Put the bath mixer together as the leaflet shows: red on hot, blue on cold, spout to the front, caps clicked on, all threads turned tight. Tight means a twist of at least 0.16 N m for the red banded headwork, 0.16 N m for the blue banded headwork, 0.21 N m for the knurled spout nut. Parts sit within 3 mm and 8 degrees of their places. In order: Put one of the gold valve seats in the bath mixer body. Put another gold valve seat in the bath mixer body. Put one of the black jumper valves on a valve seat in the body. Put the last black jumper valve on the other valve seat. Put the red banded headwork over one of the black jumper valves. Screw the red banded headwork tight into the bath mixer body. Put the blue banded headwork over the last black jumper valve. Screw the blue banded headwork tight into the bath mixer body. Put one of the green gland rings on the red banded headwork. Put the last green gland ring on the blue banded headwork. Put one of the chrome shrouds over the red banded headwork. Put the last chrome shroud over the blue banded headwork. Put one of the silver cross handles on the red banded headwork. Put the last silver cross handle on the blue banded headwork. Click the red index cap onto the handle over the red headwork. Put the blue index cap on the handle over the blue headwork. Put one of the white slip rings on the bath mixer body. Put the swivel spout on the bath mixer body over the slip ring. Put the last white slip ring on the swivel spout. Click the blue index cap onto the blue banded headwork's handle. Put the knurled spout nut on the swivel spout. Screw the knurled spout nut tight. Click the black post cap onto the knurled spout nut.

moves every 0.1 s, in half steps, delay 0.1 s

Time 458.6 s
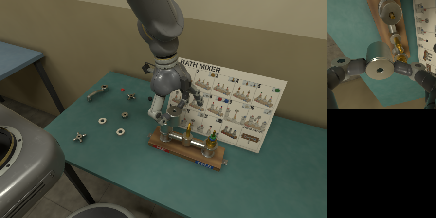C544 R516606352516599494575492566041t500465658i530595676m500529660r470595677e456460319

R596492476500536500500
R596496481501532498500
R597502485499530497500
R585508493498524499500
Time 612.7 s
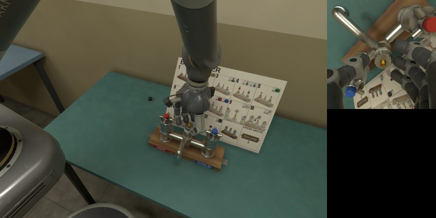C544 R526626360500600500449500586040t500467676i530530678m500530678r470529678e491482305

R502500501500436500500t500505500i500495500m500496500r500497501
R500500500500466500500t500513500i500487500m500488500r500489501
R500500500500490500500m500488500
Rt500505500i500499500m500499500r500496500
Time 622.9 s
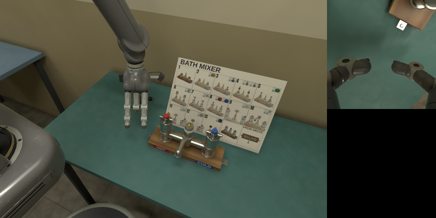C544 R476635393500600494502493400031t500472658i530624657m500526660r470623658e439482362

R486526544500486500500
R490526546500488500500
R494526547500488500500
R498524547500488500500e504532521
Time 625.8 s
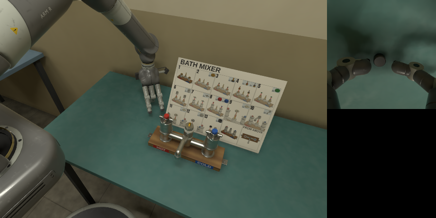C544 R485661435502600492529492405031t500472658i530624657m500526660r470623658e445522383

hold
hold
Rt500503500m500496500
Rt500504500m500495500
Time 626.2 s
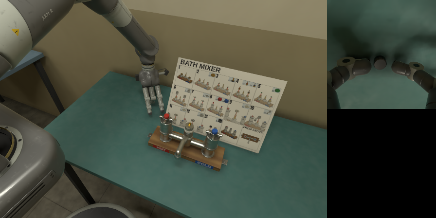C544 R485662435502600492529492405030t500472658i530624657m500526660r470623658e445523383

Rt500504500
Rt500504500m500495500
Rt500503500m500495500
Rt500503500m500495500
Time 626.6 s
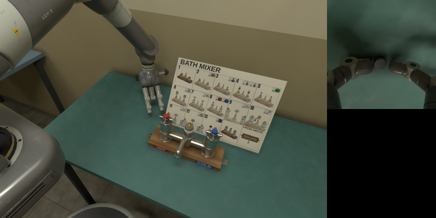C544 R485662435502600492529492404020t500476658i530624657m500520660r470623658e445523383

Rt500504499m500495500
Rm500495500
Rt500499499m500499500
Rt500500499i500499500m500497498r500501499
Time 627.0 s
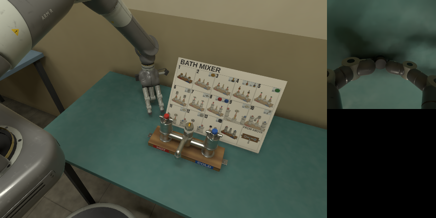C544 R485662435502600492529492404015t500478658i530624657m500516661r470623658e445522383

Rt500502498i500496503m500496497r500498502
Ri500495505r500495504
Rt500504499i500492506m500495498r500495504
Ri500492506r500494505
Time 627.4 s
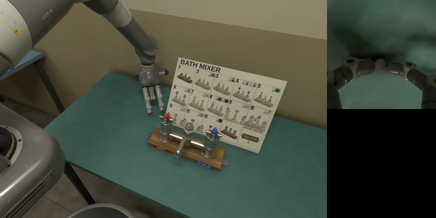C544 R485662435502600492529492404014t500478657i530619662m500516659r470617664e445523383

Rt500505498i500492506m500494497r500496503
Ri500492505m500492497r500496503
R501496498t500505498i500492505r500496503
R501488498i500492505r500496503
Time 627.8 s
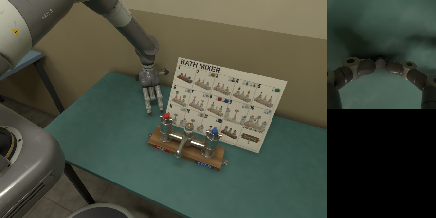C544 R485662435502600492529492404014t500478658i530610668m500516660r470612667e445522383

R500480500i500492505
R496474499500498500500i500492505
R486464488500496500500i500491504r500498501
R473456472500492500500e488440482
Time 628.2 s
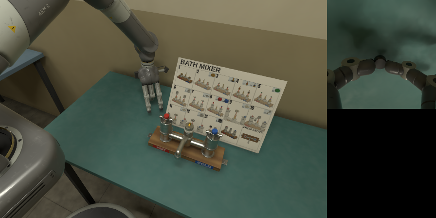C544 R484656434502600493530492405014t500478658i530600674m500515660r470608670e443516382

R454452453500486500500i500495502
R443452438500482500500r500498501
R438456430498478499500r500496502
R442460425497474501500
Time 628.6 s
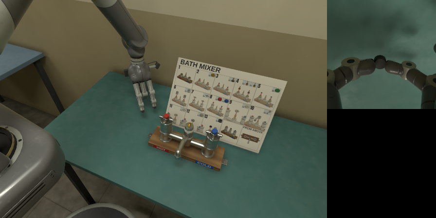C544 R472646421504600494542493410014t500478658i530595676m500515660r470606671e437498375

R448462421499472502500r500496502
R455462419499468502500r500496502
R462460418497464501500
R473458418497460501500r500496502
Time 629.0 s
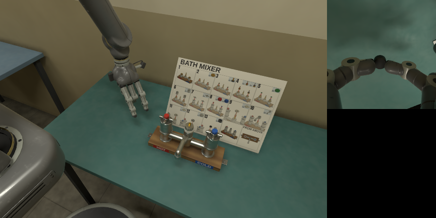C544 R461637403505600495564493423014t500478658i530595676m500515660r470601674e434482364

R488456418499456502500
R503454419499454502500r500497501e524442430
R520454424499452502500
R534454432499452502500r500497501
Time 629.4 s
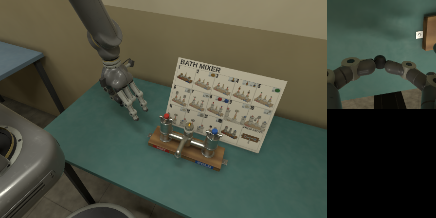C544 R461627386506600498587494451014t500478658i530595676m500515660r470597675e437469348

R548456440497452501500
R560458447497452501500
R570460455499454504500
R579462461499456504500
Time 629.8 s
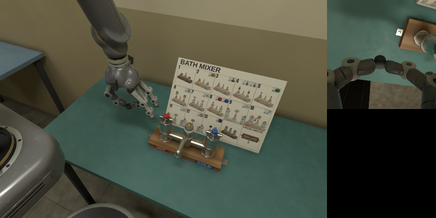C544 R472618375506600500598495482014t500478658i530595676m500515660r470596676e443463336

R583466465497458501500
R586470470497458501500
R590472476499460502500
R593476477500462500500
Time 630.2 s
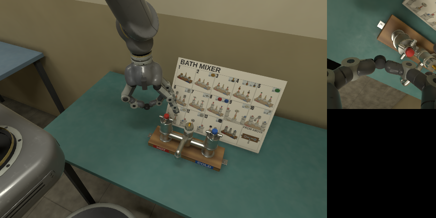C544 R491611367504600500599496515014t500478658i530595676m500515660r470595676e451460324

R595482478500462500500
R596488483499462502500
R596496483497464501500
R591508483498466499500
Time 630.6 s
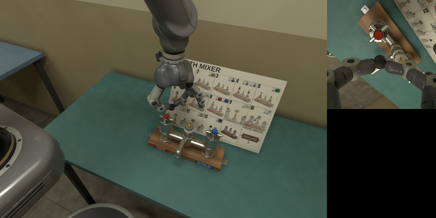C544 R515607362502600501588497547014t500478658i530595676m500515660r470595676e464464318

R572522486500472500500
R552532489500480500500
R528532494501490498500
R510526497501496498500
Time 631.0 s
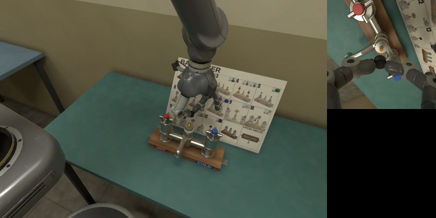C544 R527612359501600501580498560014t500478658i530595676m500515660r470595676e473469317

R500512500
hold
R500500500
hold
R500502500t500507496i500501500m500492496
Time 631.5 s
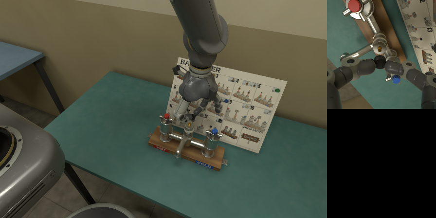C544 R527615359502600502579497561014t500478658i530595676m500515660r470595676e475471318

R497508501501500498500t500510495m500487494
R497516503m500487493
R496524505503500497500t500511495i500499500m500486493
R496528505503500497500
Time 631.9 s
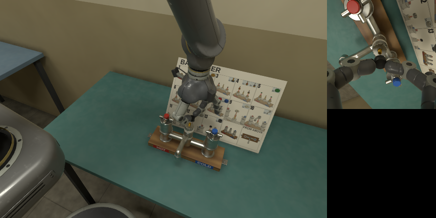C544 R527618360503600503579496561013t500479658i530595676m500515660r470595676e476472319

R497526501t500510494
R498520499
R500516500
R500514500
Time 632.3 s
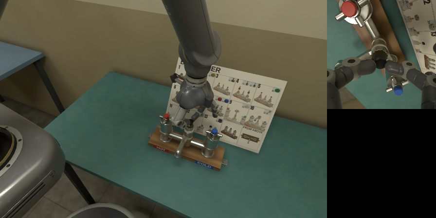C544 R526623360504600503579495561013t500479658i530595676m500516661r470595676e479475321

R500508500
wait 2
R500508500
R500512500
R500514500
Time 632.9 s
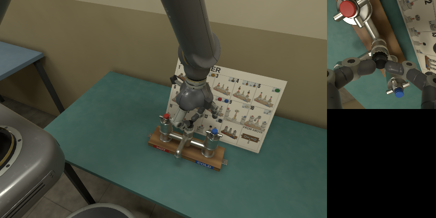C544 R526624360504600503579495561013t500479658i530595676m500516660r470595676e479475321

R502514501
R502516501
R500518500
R500518500t500510496m500485493r500499500
hold
R500512500
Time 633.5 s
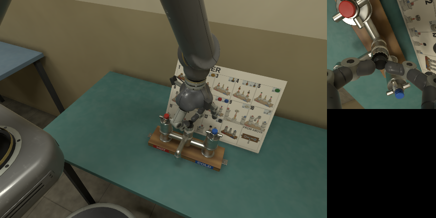C544 R526625360504600503579494561014t500478657i530595676m500516659r470595676e479475321

R500508500
R500502500e506502491
R500500500e504500491
R500498500e501498498
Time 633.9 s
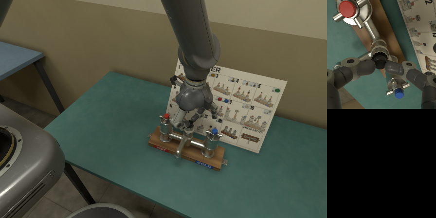C544 R526624360504600503579495561013t500478658i530595676m500515660r470594676e480475320

R500498500
R500496500
hold
R500496500
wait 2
Rt500505497m500492496
Rt500500499m500499500
Rt500498500m500502500
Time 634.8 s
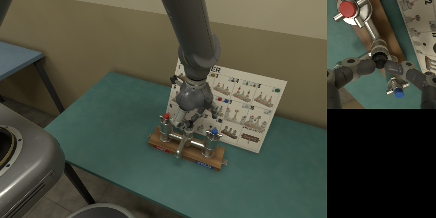C544 R526624360504600503579495561013t500478659i530595676m500515661r470594676e479475320

Rt500497500m500503500
Rt500495500m500505499
Rt500492500i500509496m500510500r500509496
Rt500495500i500519490r500516491
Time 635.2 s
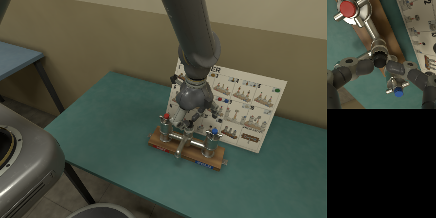C544 R526624360504600503579495561022t500474658i530596675m500520660r470596675e479475320

Rt500498500i500520489m500506500r500517491
R500500500i500518488r500516490
Ri500513490r500513491
Rr500512491
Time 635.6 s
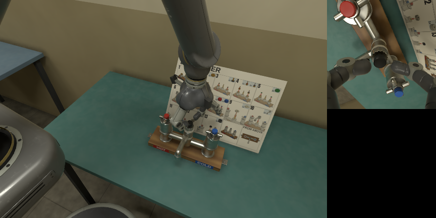C544 R526624360504600503579495561030t500472658i530619662m500526661r470616664e479475320

Ri500505495
Ri500503497r500505496
hold
hold
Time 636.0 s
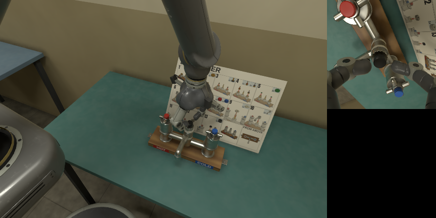C544 R526624360504600503579495561030t500472658i530624657m500526661r470624657e479475320

R500496500
R500490500
R498484499
R496478499
R491474496
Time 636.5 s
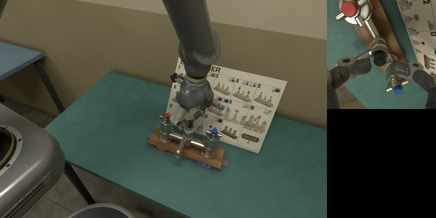C544 R526621360504600503579495561030t500472658i530624657m500526660r470625657e477473319

R483472493t500496500m500504500
R476466490t500490502m500512505
R470462488t500486510m500516514
R469456485t500483516
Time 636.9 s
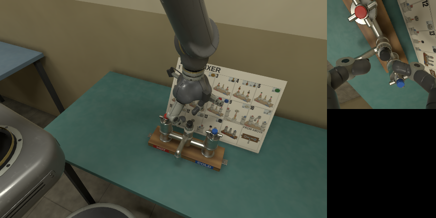C544 R522614359504600503579494561042t500467659i530624657m500532663r470625657e470467315

R466454484m500510510
R463452485
R465452486
R465452486t500499500
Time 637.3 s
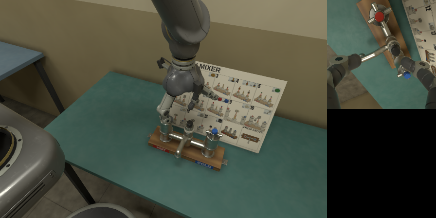C544 R514603355505600504579494561071t500451676i530624657m500546676r470625657e459459310

R465454486t500501499
R467460487
R468468487
R473474487
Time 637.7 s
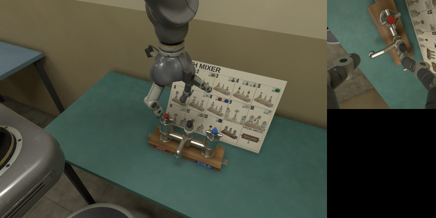C544 R506594352505600504579494561071t500451675i530624657m500546676r470625657e447454305

R477482488
R481490493
R485498494
R491504496
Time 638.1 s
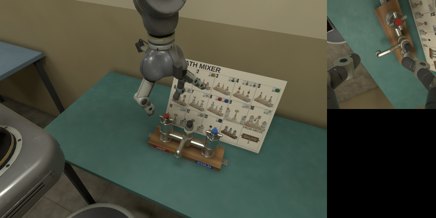C544 R501590350505600503579494561071t500451675i530624657m500546676r470625657e442453303

R494506498
R498506499
hold
hold
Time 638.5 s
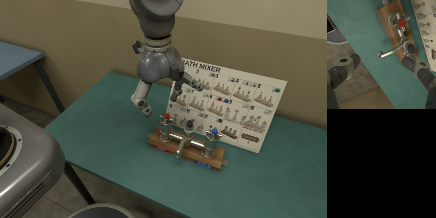C544 R500591350504600503579495561071t500451675i530624657m500546676r470625657e443453304

hold
hold
hold
hold
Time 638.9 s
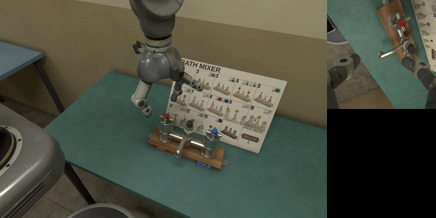C544 R500591350504600503579495561071t500451675i530624657m500546676r470625657e443453304

hold
hold
hold
